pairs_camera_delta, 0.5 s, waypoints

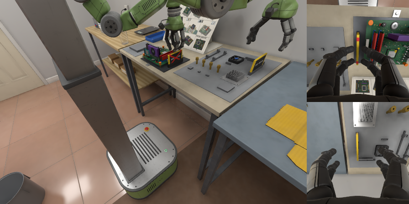R 468 -247 570, 13 73 67, -58 -49 65, 103, tips 19 -61 148, 18 59 148, -18 59 148, -18 -59 148. L 115 -292 737, 13 74 66, -56 -50 66, 16, tips 18 16 146, 18 -16 146, -18 -16 147, -18 16 147. Base. Camera 1193, -13 -74 -66

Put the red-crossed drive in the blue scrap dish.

R: position x=+0 y=+0 z=+0 grip=+23 thumb thumb_x=+0 thumb_y=-13 thumb_z=-2 index index_x=+0 index_y=+15 index_z=-2 middle middle_x=+0 middle_y=+15 middle_z=-2 ring ring_x=+0 ring_y=-15 ring_z=-2 | L: position x=+0 y=+4 z=+3 thumb thumb_x=+0 thumb_y=+0 thumb_z=+0 index index_x=+0 index_y=+0 index_z=+0 middle middle_x=+0 middle_y=-1 middle_z=+0 ring ring_x=+0 ring_y=+0 ring_z=+0 | base forward=+0 left=+0 turn_left=+0.0
